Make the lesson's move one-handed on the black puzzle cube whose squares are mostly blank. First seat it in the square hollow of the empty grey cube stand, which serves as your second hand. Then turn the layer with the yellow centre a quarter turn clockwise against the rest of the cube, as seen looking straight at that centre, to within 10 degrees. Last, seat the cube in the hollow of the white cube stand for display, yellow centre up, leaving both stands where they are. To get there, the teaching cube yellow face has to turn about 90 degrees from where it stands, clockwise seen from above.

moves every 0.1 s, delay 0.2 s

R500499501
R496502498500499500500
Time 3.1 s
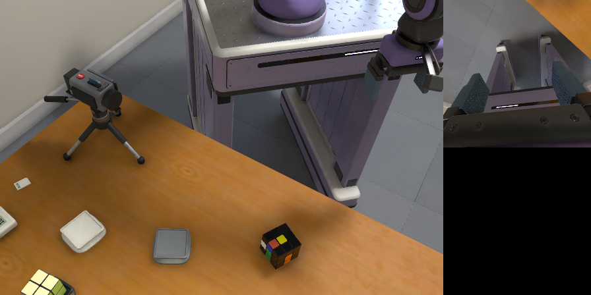C549 R581637403500600500402500479094e558500456

R489506492500497500500
R480512484500496500500
R471517478500496500500
R466521473500495500500
R463521471499494500500
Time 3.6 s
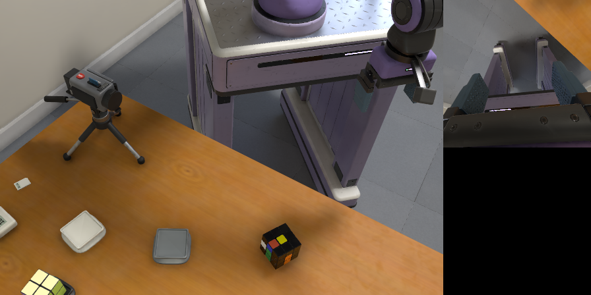C549 R575641398500600500403500474094e557502452

R462521470499494500500
R462522470500495500500
R463523470500495501500
R464522471499494501500
R464523471499494500500
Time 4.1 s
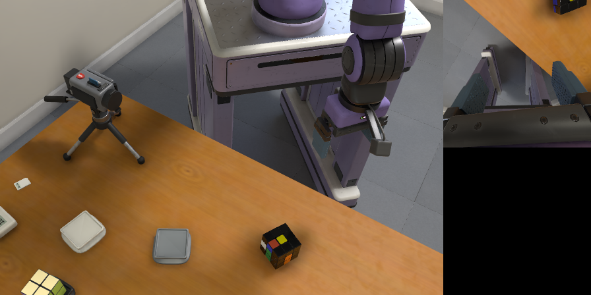C549 R555653381500600501406501465094e548511433

R464524472500494500500
R465527473500495500500
R467529474499495500500
R472531478499495500500
R479533483500495500500
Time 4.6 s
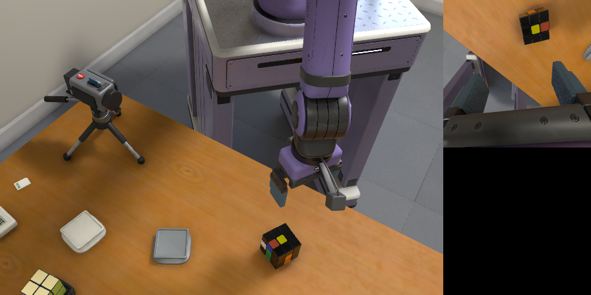C549 R536667365500600501411501455094e535525417

R488528490
R494522495499498501500
R498512499
hold
R500499501
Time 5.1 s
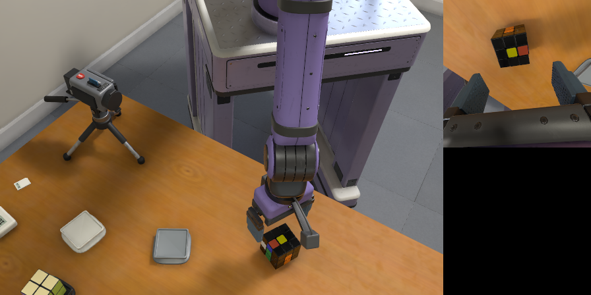C549 R528683358500600500414500449094e527539405

hold
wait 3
R501498502
hold
R501498501
hold
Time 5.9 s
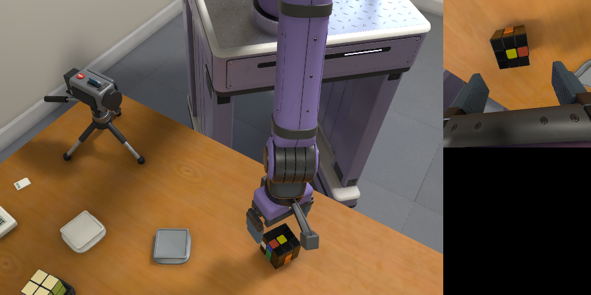C549 R527683358500600500414500449094e527540405

hold
R505507497500500500488
R509516494
R508526495
R505530497500499500500
R503530499
R501524500
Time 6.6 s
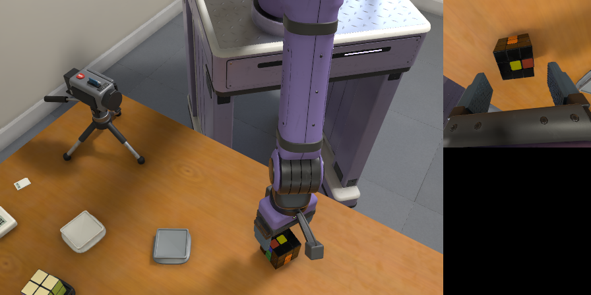C549 R530690356500600500414500449082e529545400

R500517500
R500511501
R500505501
hold
hold
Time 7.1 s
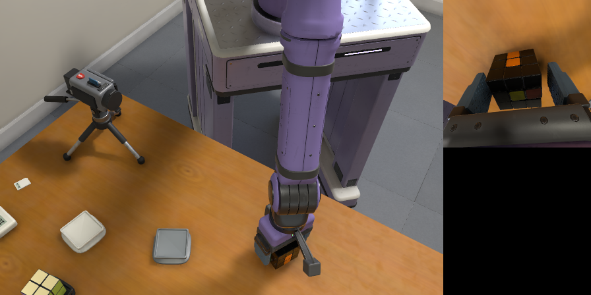C549 R531702355500600500415500448082e530556394

R501499501500500500464
hold
R500499501
hold
R500499501
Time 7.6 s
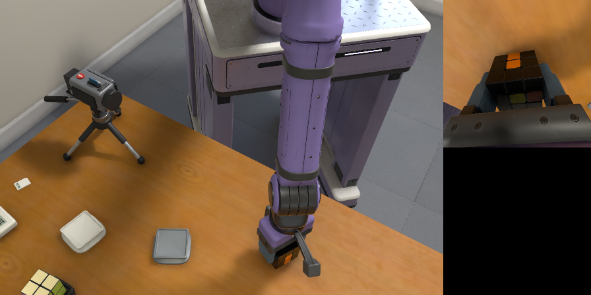C549 R531702355500600500415500448057e530556394

hold
hold
hold
R500494501
R500488501
R499480501500499500500
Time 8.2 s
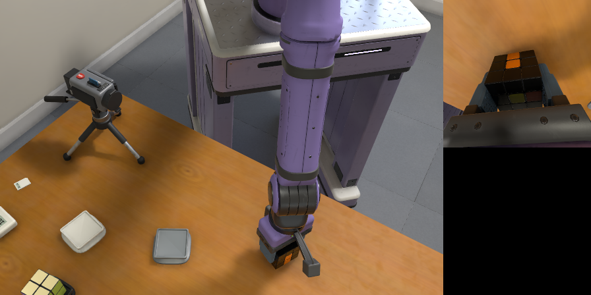C549 R531702355500600500415500448057e530556394

R495475501500496500500
R487473502500492500500
R480475502500488500500
R473480502500485500500
R469486503500484500500
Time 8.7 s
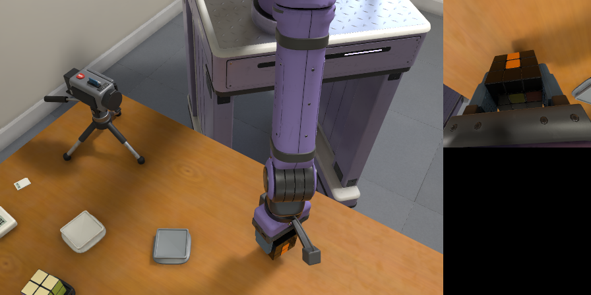C549 R527691355500600500419500441057e527548399

R466490503500484500500
R464493504500483500500
R465496503500482499500
R465498503500482500500
R465499504500483500500
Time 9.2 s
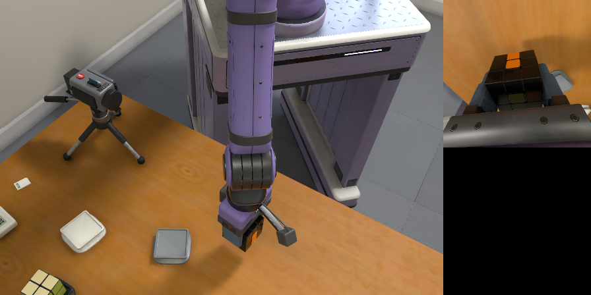C549 R509685357500600500442500419057e511544406

R466499504500482500500
R464499504500482500500
R465499503499483500500
R467500503499484500500
R471501503500485500500
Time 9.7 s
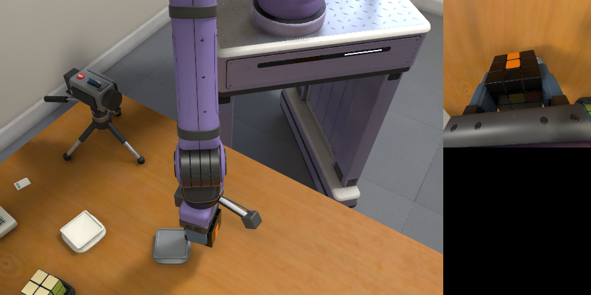C549 R489686358500600500472500404057e493547412

R476502503500487500500
R480503503500489500500
R487503502
R492503501500498500500
R497501501
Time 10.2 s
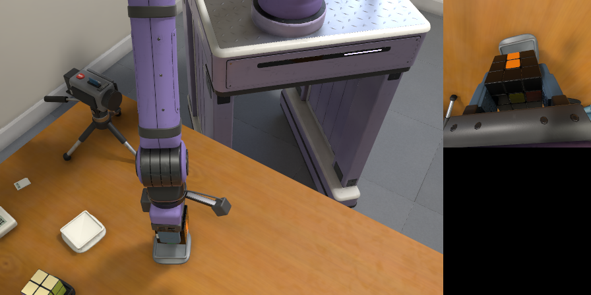C549 R476687359500600500496500400057e479551418

hold
R501499501
hold
hold
hold
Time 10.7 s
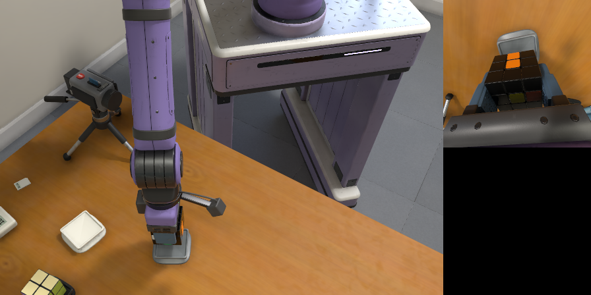C549 R474689359500600500497500400057e478553418

R501506499500499501500
R502514497
R503516498500499500500
R501513500499499500500
R500510501
R501507501
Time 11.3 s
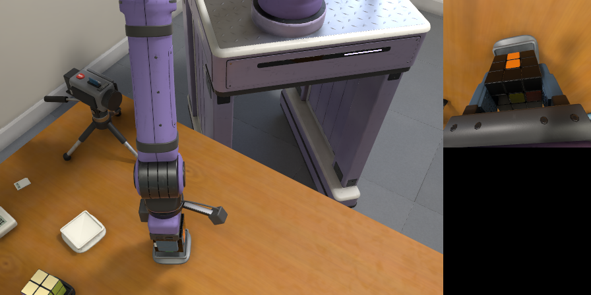C549 R475695358500600500499500400057e478557415

R501505501
R501504501
hold
hold
hold
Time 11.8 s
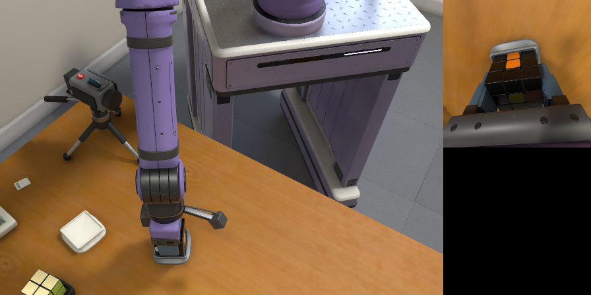C549 R475698358500600500499500400057e478560413

R501498501
hold
hold
hold
R500499501500500500515
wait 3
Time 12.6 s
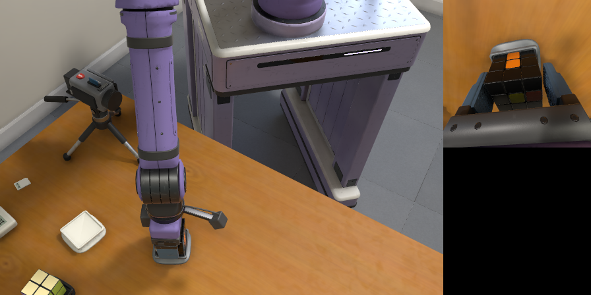C549 R475698358500600500499500400072e478560413

R501496501
R501492501
R501488501
R501487501
R501489501
R501493501
